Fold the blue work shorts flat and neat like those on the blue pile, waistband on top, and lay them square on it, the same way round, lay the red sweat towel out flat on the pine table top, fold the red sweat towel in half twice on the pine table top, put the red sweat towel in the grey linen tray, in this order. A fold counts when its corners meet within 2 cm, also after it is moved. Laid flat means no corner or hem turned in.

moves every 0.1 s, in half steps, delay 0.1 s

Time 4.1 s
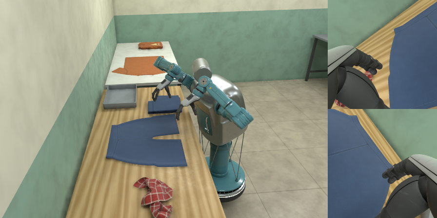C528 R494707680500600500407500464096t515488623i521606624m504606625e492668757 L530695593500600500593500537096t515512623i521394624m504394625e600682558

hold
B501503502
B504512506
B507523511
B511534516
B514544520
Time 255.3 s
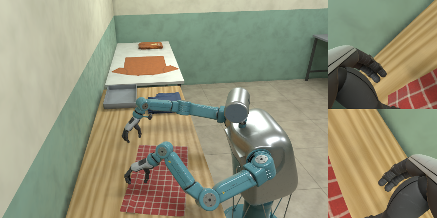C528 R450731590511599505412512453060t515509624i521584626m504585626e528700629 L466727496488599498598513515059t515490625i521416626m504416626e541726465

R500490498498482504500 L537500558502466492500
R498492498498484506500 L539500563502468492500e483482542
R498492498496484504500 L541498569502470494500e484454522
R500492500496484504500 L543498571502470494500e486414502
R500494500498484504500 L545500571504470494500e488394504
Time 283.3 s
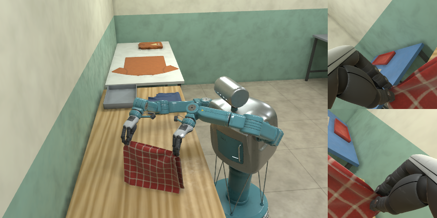C528 R450697531479589459459454421000t515538626i521551626m504551625e494699628 L509692500479589459541546579000t515462625i520448626m504450625e598665510

R492488474492516504500 L475486442492516506500
R492490476492516504500 L475490444492516506500
R492490476494516504500 L477492448494516506500
R494492474494514506500 L479492450494514506500e512510482
R494494474494512506500 L479494450494512504500
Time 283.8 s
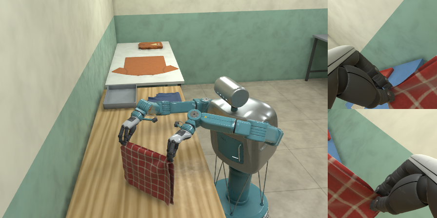C528 R448693523469585457450447431000t515538626i521551626m504551625e496698622 L502689485469585457550553569000t515462625i520448626m504450625e601669504

R494498476496512504500 L479496454494512504500
R494498476496512504500 L479500456496512504500
R496498476496510504500 L481498458496510504500
R496498478496508504500 L483498460496508504500
R494498478496510504500 L482498462496510504500
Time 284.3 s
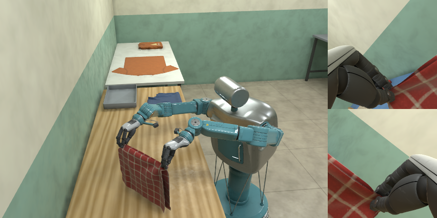C528 R446692517462582457446442439000t515538626i521551626m504551625e498697615 L496688472462582457555557561000t515462625i520448626m504450625e601674501

R496498478496510504500 L482498464496510504500
R496498480498508502500 L482500466498508504500
R494500482498506502500 L482500470498506504500
R496500482498506502500 L484498472498506504500
R498500482498506502500 L486500474498506502500
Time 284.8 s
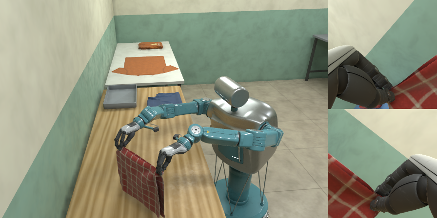C528 R445692511457580458443440445000t515538626i521551626m504551625e502696608 L491688463457580458557560556000t515462625i520448626m504450625e598678501

R498498484498506502500 L490500478498506502500
L494500488
hold
hold
hold
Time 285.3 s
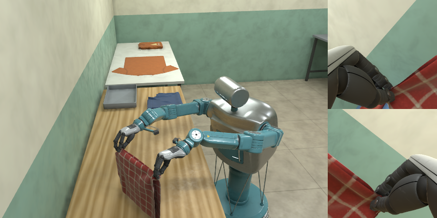C528 R444692509455579458442438447000t515538626i521551626m504551625e504695605 L490687459454579459558561553000t515462625i520448626m504450625e597680501

hold
hold
hold
hold
hold
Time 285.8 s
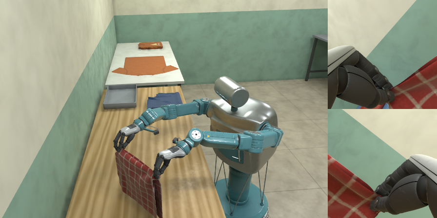C528 R444692509455579458442438447000t515538626i521551626m504551625e504695606 L490687459454579459558562553000t515462625i520448626m504450625e597680501

hold
hold
hold
hold
hold
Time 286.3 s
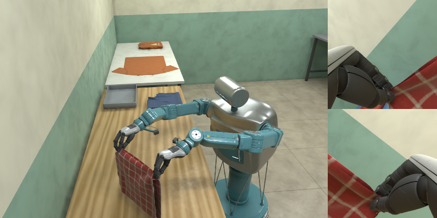C528 R444692509455579458442438447000t515538626i521551626m504551625e504695606 L490687459454579459558562553000t515462625i520448626m504450625e597680501

hold
hold
hold
hold
hold
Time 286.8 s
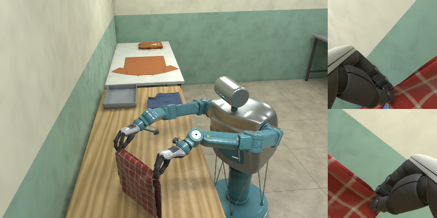C528 R444692509455579458442438447000t515538626i521551626m504551625e504695606 L490687459454579459558562553000t515462625i520448626m504450625e597680501

hold
hold
hold
hold
hold
R504508502 L504506504e506496496
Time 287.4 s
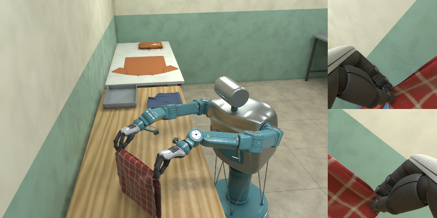C528 R444692509455579458442438447000t515538626i521551626m504551625e504695606 L490687459454579459558562553000t515462625i520448626m504450625e597680501

R508516506 L508514508e514492492
R510520510 L512518510
R512522512e482512526 L512522510
R514522514 L514524512
R516522516 L516524514
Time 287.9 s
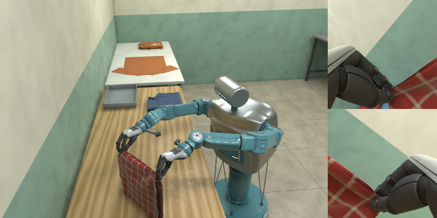C528 R447697511454579458442438447000t515538626i521551626m504551625e500699611 L492693462454579458558562553000t515462625i520448626m504450625e602679498

R518522516 L520522518
R520524516 L522526518
R522526518 L522528520
R522526520 L524528522
R522526522 L526528522e524500486
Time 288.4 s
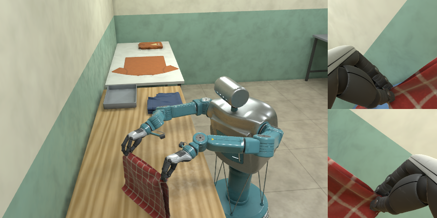C528 R453704516454579458442438447000t515538626i521551626m504551625e496705618 L498699467454579458558562553000t515462625i520448626m504450625e608680493

R524528522 L526530524e522500488
R526530522 L526532526e522502488
R526532524 L528534524
R526532524 L530536524
R528532524502500498500 L530536526502500498500
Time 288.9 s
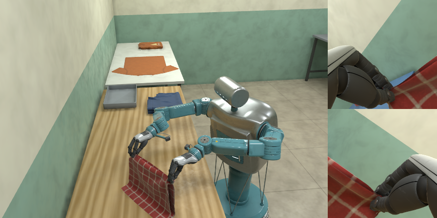C528 R460712523454579458442438447000t515538626i521551626m504551625e494711626 L506708474454579458558562553000t515462625i520448626m504450625e614682489

R528534524 L530536526
R526534526 L530536528502500498500
R528536524e496514526 L530538528e512506492
R528534524502500498500 L530538528e510506494
R528536526 L530538526e510512492
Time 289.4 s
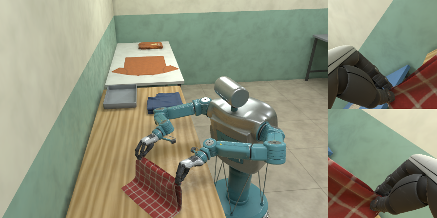C528 R467721530455580459441439447000t515538626i521551626m504551625e492716633 L514718482455579459559561554000t515462625i520448626m504450625e618684487

R528538526 L530540526502500498500e508516492
R528536524 L530540526e506514494
R528534522 L530538526e506514494
R526536524502500498500 L528540526500500498500e504514494
R526536522 L528538526e500516496
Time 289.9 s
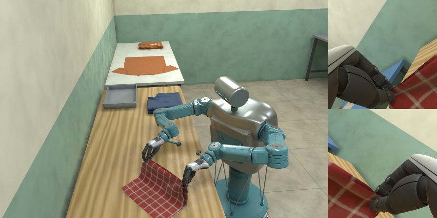C528 R475731536456580460441440446000t515538626i521551626m504551625e492721639 L522729489456580460559560554000t515462625i520448626m504450625e620689485

R526534522 L528536524502500498500e502514496
R524532522 L528536524e502512496
R524532522 L526534524
R522532522502500498500 L524534524
R522528520 L524532522500500498500
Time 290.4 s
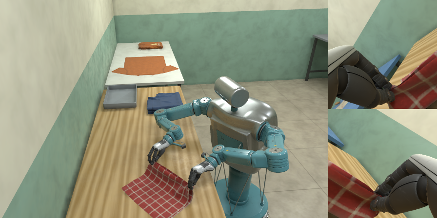C528 R481740543456581460440441446000t515538626i521551626m504551625e493726644 L529739496456581460560559554000t515462625i520448626m504450625e620693484

R522528520502500498500 L524530520502500498500
R522526518 L524528520502500498500
R520524518502500498500 L522526520e494508500
R518520516 L520524518
R518520516 L518522518500500498500
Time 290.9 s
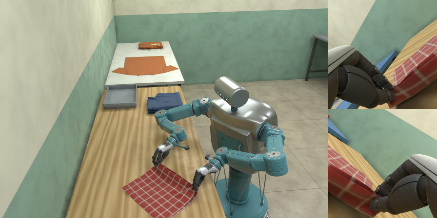C528 R487747548458582461440442445000t515538626i521551626m504551625e494730648 L536746501457581461560558555000t515462625i520448626m504450625e619697483

R518520514 L518520516
R516516514 L516516514
R514516512 L516516512
R512512510 L514514512
R506508506 L506508508
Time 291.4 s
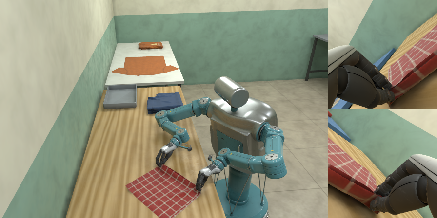C528 R491751551458582461440443445000t515538626i521551626m504551625e495733650 L540751505457582461561558555000t515462625i520448626m504450625e618700483

R502502502
hold
hold
hold
hold
R498498500t502520493i499489495m500495497e498490498 L500500498t502483494i500511496m501503499
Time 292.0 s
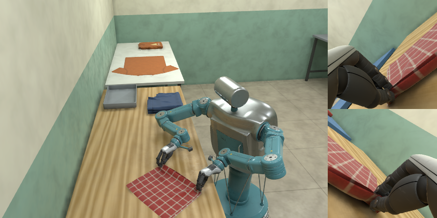C528 R492751552458582461440443445000t515538626i521551626m504551625e495733650 L540751505458582461561557555000t515462625i520448626m504450625e617700483

R496498498502500498500t501507497i500499499m500504499 L498498496502500500500t501494497i501500499m500494500
R496498496t500492499i500512500m500515501 L496498496502500498500t500508499i501488500m500488500
R496498496t500484499i500517500m500513500 L494498498t500514499i501483500m500485500
R496496498t500483499i500517499m500514500 L494496498t500516500i501483500m500486500
R496496498502500498500t500490499i500509499 L496496498502500498500t500509500i500491499m500491500
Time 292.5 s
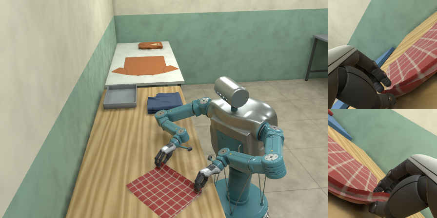C528 R491751551458583462439444444024t515527625i521567626m504565625e494731650 L539751505458583462561556555024t515473624i521433626m504435625e618700483

R496498496t500497500 L498496496
R496498496 L496498496
R496498496500500498500 L496498498502500500500e498490502
R496498498502500498500 L496498500502500498500e498490502
R506498506504500496500 L504498504504500494500
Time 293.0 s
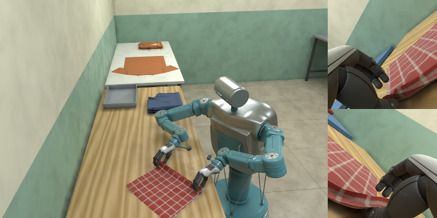C528 R489750550460584463438446443031t515524625i521570625m504570625e494730649 L538750504460584463562554556031t515477624i521430625m504430625e618698483

R516500514506500492500 L512500510506500492500
R518502518508500490500 L514502512508500492500
R518502518510500492500 L514502512508500490500
R520502516508500492500 L514502512508500490500
R518500516508500490500 L514500514508500492500
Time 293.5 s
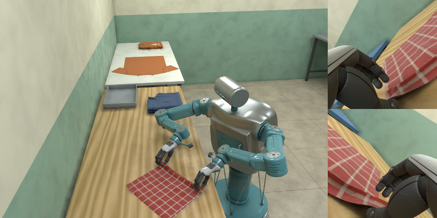C528 R494751555466589469434454440031t515524625i521570625m504570625e494729650 L542751507467589470566545560032t515477624i521430625m504430625e619697483

R516500514508500490500 L512500512508500492500
R514498512508500492500 L510498510508500492500
R514498512508500492500 L510496508508500492500
R514496512508500492500 L510496508508500492500e504484502
R512496512508500492500 L510498508506500492500
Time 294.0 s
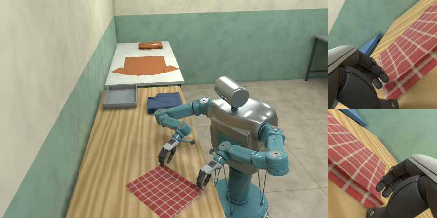C528 R499750559474594476431465437031t515524625i521570625m504570625e493727649 L545750510473594477569535563031t515477624i521430625m504430625e621694483

R510494510508500492500 L508494508506500490500
R506480506508502490500e494476490 L504480504510500488500
R502464500510500488500 L500464500512500488500
R498456498512500486500 L498456498512500488500
R498456498512500486500 L498456498512500486500
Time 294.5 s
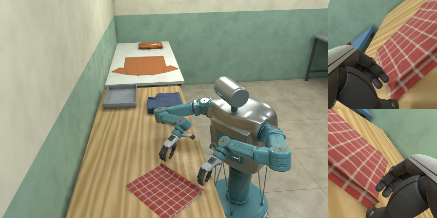C528 R500744560484597485428478434031t515524625i521570625m504570625e492721646 L546744512483597485572522566031t515477624i521430625m504430625e624689484

R494458494512500486500 L494458494512500486500
R490460490512500488500 L490460490510500488500
R488460490510500490500 L488460488510500490500
R488460490510500490500 L488460490510500488500e500476508
R488462488510500488500 L488460490510500488500e496476508
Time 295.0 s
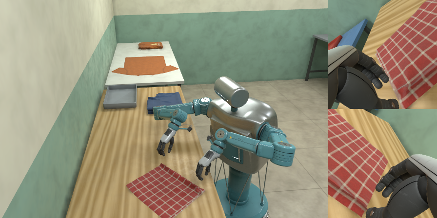C528 R498733558495600496426493433031t515524625i521570625m504570625e491713640 L545733510495600496574506567031t515477624i521430625m504430625e625683485

R488464490508500490500e500484486 L488464490508500490500e496482508
R492480494506500494500e498486484 L492480492506500494500
hold
hold
hold
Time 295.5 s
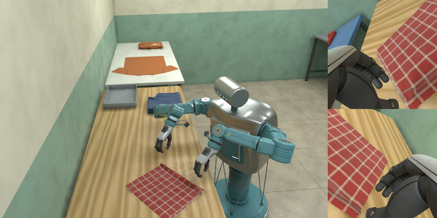C528 R497728557500600500426500433031t515524625i521570625m504570625e491710636 L543728508500600500574500567031t515477624i521430625m504430625e624681486

R500510496 L496510502
R498522490 L490522502500498500500
R498530488500498500500 L484530504
R498534486500496500500 L484536506500498500500e478510504
R498540484 L482540506500496500500e476512504
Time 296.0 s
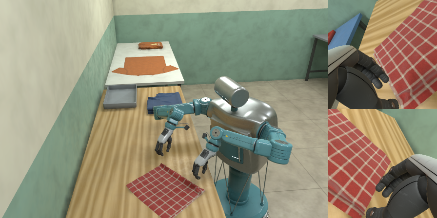C528 R497734555500600500427500432031t515524625i521570625m504570625e492713636 L540734509500600500573500568031t515477624i521430625m504430625e621683486

R498542482500498500500 L482540506e476514504
R498540484500498500500 L482540506500498500500e476516504
R498536486500496500500 L484536506500498500500e478516504
R498530488 L486532504e482512504
R500524490 L488524502500498502500
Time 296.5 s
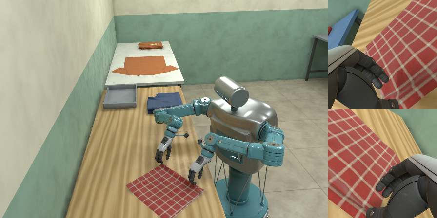C528 R496744551500600501429500430031t515524625i521570625m504570625e492718634 L536744511500600500572500570031t515477624i521430625m504430625e614687487

R500514494 L494514502
hold
hold
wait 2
R500506500 L500504500
R500510500498500500500 L500510500
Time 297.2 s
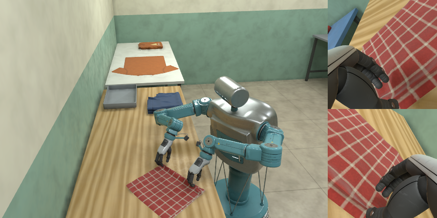C528 R496746550500600500429500430031t515524625i521570625m504570625e493719634 L535746511500600500571500570031t515477624i521430625m504430625e614688487

R500516500 L500518500
R500518500 L500520500
R500520500 L500520500
R500520500498498502500 L500520500
R500518500 L500518500
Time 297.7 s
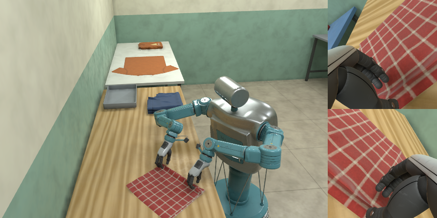C528 R496750550500600499429499430031t515524625i521570625m504570625e493722636 L535750511500600500571500570031t515477624i521430625m504430625e613691487

R500514500 L500514500
R500508500 L500508500
hold
hold
Rt500504500i500498500m500498500 L502500500t500498500i500501500m500502500
R502500502t500507500i500496500m500495500 L502500502t500496500i500503500m500504500
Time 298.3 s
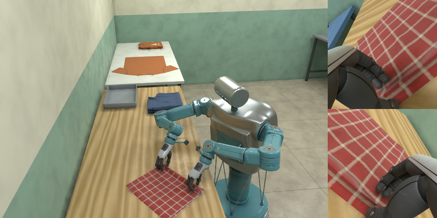C528 R496753550499600499429498429031t515524625i521570625m504570625e493723636 L535753511500600500571500570031t515477624i521430625m504430625e613692487

R504500504 L502500502t500496500
Rt500505500i500496500m500495500 L504500504t500496500i500503500m500504500
R502500502t500504500i500496500m500495500 Lt500497500i500503500m500504500
R504500502t500505500i500496500m500495500 L502500502t500497500i500503500m500504500
Rt500505500i500496500m500495500 L502500502t500497500i500503500m500504500
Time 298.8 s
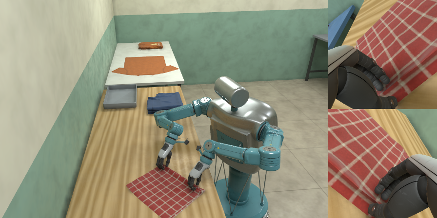C528 R497753550499600499429498429016t515532625i521564625m504563625e493723637 L536753512500600500571500570021t515471624i521434625m504437625e613692487

R502500502t500505500i500496500m500495500 L504500504t500497500i500503500m500504500
Rt500505500i500496500m500495500 Lt500497500i500503500m500504500
Rt500505500i500496500m500495500 Lt500497500i500503500m500504500
Rt500505500i500496500m500495500 Lt500497500i500504500m500504500
Rt500506500i500496500m500495500 Lt500497500m500505500
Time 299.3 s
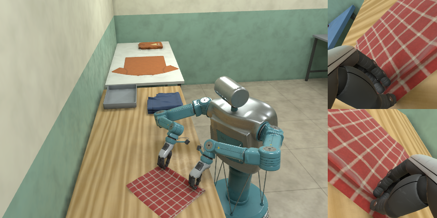C528 R497753551499600499429498429002t515540625i521558625m504555625e493723637 L536753512500600500571500570011t516467624i521439625m504442625e613692487

Rt500506500i500495500m500495500 Lt500497500i500504500m500505500
Rt500506499i500494500m500494499 Lt500496500i500504500m500505500
Rt500502499i500493500m500493499 Li500504500m500505500
Ri500491498 Lt499496500i500504500m500505500
Rt500509498i499494498m500497498 Lt499496500i500504500m500505500
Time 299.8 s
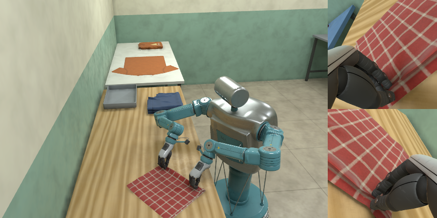C528 R497753551499600499429498429000t515538626i522555627m504550627e493723637 L536753512500600500571500570001t516462624i521445625m504449626e613692487

Rt501517496i499494497m500497497 Lt500495500i500505500
Rt502522494i499493497m501495497 Lt500494500i500506500
Rt503523493i499491496m501493496 Lt500498499i500507499
Rt503522493 Lt500493498i500504498m501504498
Lt500488496i499507497m501505497
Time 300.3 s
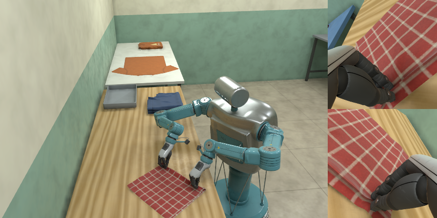C528 R498753551499600498429498429000t513538626i522550625m504551626e493723637 L536753512499600500571500570000t515463626i521448626m503451627e613692487

Lt501483495i499509497m501507497
Lt501483494i499510496m501507496
R500500500502502498500 L500500498502500496500
R500498500506500494500 L498498498506500494500
R498496500510500490500 L498496498508500492500
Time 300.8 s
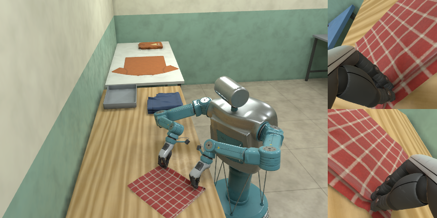C528 R498753551500600500429500430000t513539626i521549625m504551626e493723636 L536753512501600501571498570000t516461625i521448626m504451626e613692487

R496496500512500488500 L500496500510500488500
R498496498514500486500 L500494500514500486500
R498494498516500486500 L500494500514500486500t500484495
R498494500516500484500 L502496498514500484500e494494504
R498496500516500484500 L502496500516500484500
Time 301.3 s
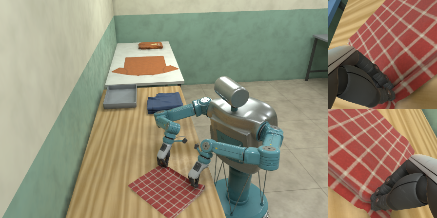C528 R498751551512598513430518431000t513539626i521546624m504551626e494720630 L536751513513598513570482569000t516461625i522448626m504451626e611691488

R498498500514500486500 L502496500514500486500
R500498502514500486500 L502496500512500486500
R502498504512500488500e502486486 L504498502510500488500
R502498502508500490500 L504500502510500490500
R500498500506500494500
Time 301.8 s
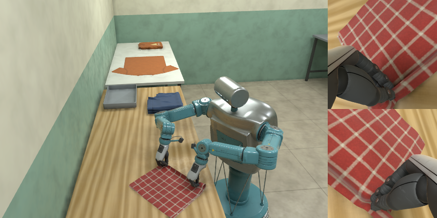C528 R498750552525594525433535434000t513539626i521546624m504551626e494717625 L538750514525594525567465566000t517460625i522447626m504451626e609692488

hold
hold
R500500502502500498500 L500498500502500498500
R498500500506500494500 L500498500504500494500
R498500498508500490500 L502498500506500492500
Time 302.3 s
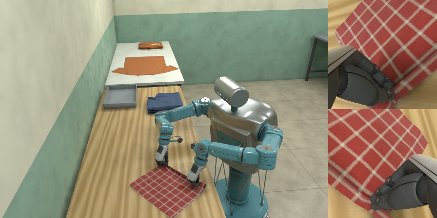C528 R499750552528592528435539436000t513540626i521546624m504551626e495717624 L538750514528592527566461565000t517460625i522447626m504451626e609692489

R498500498510498490500 L502498500508500492500
R498498498510498492500 L502498502508500494500
R498498498508500492500 L500500502506500494500
L500500500
hold
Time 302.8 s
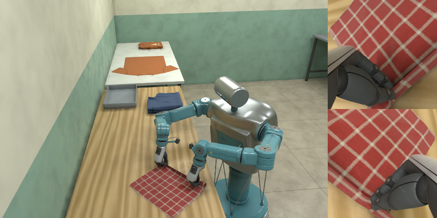C528 R498750552536587535439550439000t513540626i521546624m504551626e496716620 L538750514533588533563453562000t517460625i522447626m504451626e607693489

hold
Lt499502499
hold
Lt499502499
Lt498504500
Lt498505500
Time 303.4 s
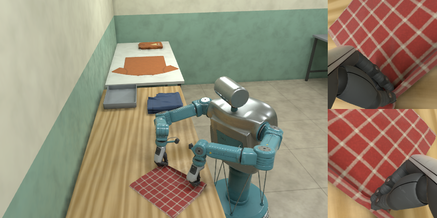C528 R498750552536587535439550439000t513540626i521546624m504551626e496716620 L538750514533588533563453562000t516466625i521452624m505457623e607693489

Lt498506500
Lt498506500
Lt499507500i500501500
Lt499507500
Lt499507500
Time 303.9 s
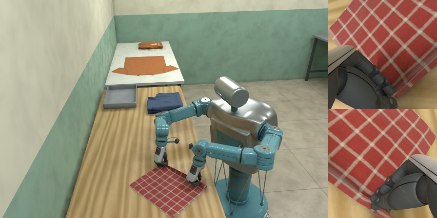C528 R498750552536587535439550439000t513540626i521546624m504551626e496716620 L538750514533588533563453562003t513475625i520457622m505457623e607693489

Lt499508500
Lt499508500
L500498500t502489500i501489503m499487503
L502492500496500504500t503488499i501481503m499483502
L504486502492500510500t503494499i500479503m500480502
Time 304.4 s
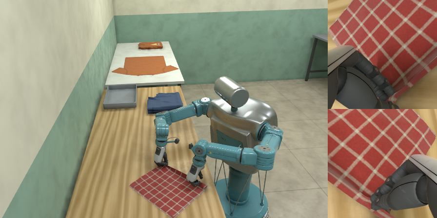C528 R498750552536587535439550439000t513540626i521546624m504551626e496716620 L538749514533589533563454562011t513478626i521453624m504451624e608692489

L504482502488500512500i500485501m500488500
L504482502486500514500i500489500m500488500
L508488502484500516500m500493500
L510494504482498518500t500501500i500496500e520480496
L510496504480498520500
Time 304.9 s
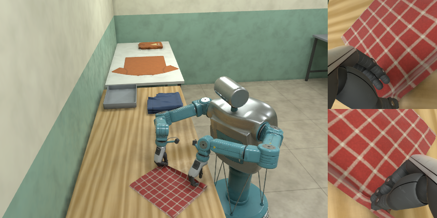C528 R498750552536587535439550439000t513540626i521546624m504551626e496716620 L539746514521596520568471567030t515476624i521431625m504431625e613688488

L512496504480500522500
L516498504478500522500
L518498504478498522500
L516498504476498524500
L516500504476498524500
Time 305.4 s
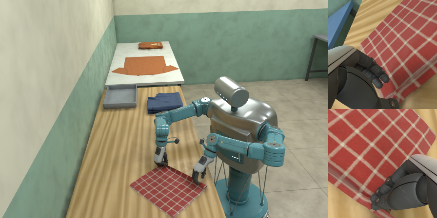C528 R498750552536587535439550439000t513540626i521546624m504551626e496716620 L542745515500600500570500571031t515476625i521430625m504430625e617686487

L518500504478498522500
L518502504478498522500e494498504
L516506506476498522500e484496508
L514508506478496520500
L512510506480496518500
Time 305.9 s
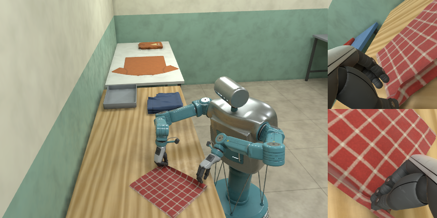C528 R498750552536587535439550439000t513540626i521546624m504551626e496715620 L546745515479595478565531569031t515476625i521430625m504430625e615686488

L512516504480498518500
L510516502482498516500
L510514502484498514500
L508512502486498512500
L508510504490498508500
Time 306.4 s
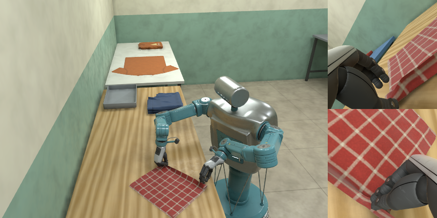C528 R498750552536587535439550439000t513540626i521546624m504551626e496716620 L549748515465586462557552564031t515476625i521430625m504430625e607692490

L504506502494498506500
hold
hold
hold
L502500500498500502500t500496500i500503500m500502500
